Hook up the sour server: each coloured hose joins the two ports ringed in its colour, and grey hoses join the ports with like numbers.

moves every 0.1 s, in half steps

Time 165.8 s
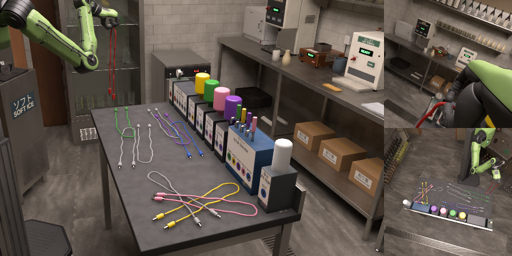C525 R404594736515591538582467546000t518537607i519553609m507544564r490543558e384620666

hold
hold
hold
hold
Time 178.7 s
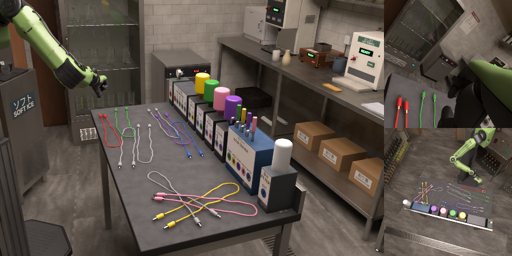C525 R393669699519592534506464593008t518531606i518563608m506543574r490540566e389613590

R485504538488518478500
R472504539484514485500
R458502542481510490500
R446498546477504495500
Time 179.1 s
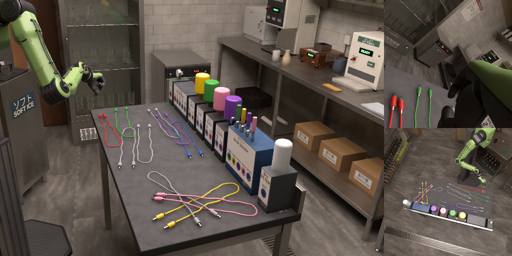C525 R388670708533592520513474596008t518531606i518563608m506543574r490540566e368634601

R432494551477496499500
R422488556479488503500
R419482561481482504500
R421478565482478505500
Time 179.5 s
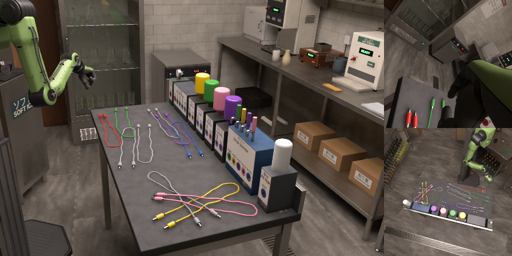C525 R372667719531595508505490599008t518531606i518563608m506543574r490540566e347646623

R426478571487474506500
R434480578489474505500
R441482586492474504500
R444482588494472501500
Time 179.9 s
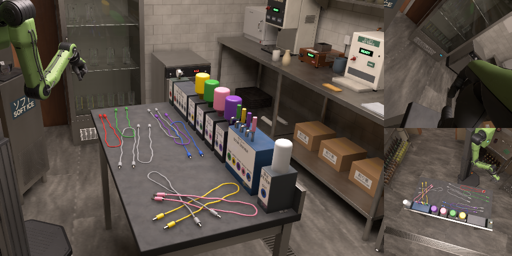C525 R357663736527596505486498599008t518531606i518563608m506543574r490540566e334645646

R444482588497472501500
R444480585500474500500
R456484562502482501500
R478492529502492501500
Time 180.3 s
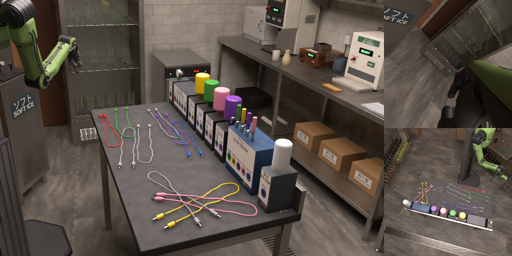C525 R347659754526596509468500595008t518531606i518563608m506543574r490540566e328640663

hold
hold
hold
hold
